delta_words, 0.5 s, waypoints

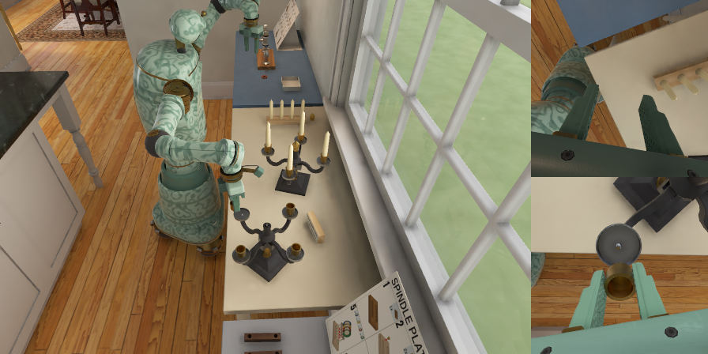R -97 822 763, 3 100 -3, 30 -3 -95, 28. L -68 686 1698, 0 100 0, 86 0 -51, 44. Base. Camera 1023, 0 68 74, 100 0 0

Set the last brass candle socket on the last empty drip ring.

R right 8 down 4 away 1 close 28 L right 0 B500500500
